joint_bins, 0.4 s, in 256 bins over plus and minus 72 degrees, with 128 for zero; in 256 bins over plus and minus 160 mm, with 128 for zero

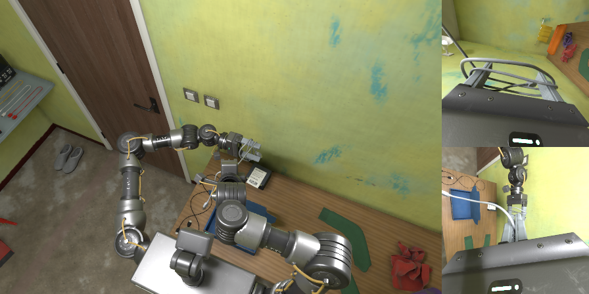R joints 164 13 -84 105 -72 28 -93, 366 14 892, 66 34 -67, 62 25 74, 3. L joints 98 35 -95 99 5 26 -175, 554 -21 714, -1 -100 1, 5 -1 -100, 93. Torso joints 935. Base. Camera -61 -196 1793, 46 25 -85, 41 -91 -5

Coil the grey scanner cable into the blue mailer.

128 128 128 128 128 128 128 0 128 128 128 128 128 128 128 219 128 128 128 128
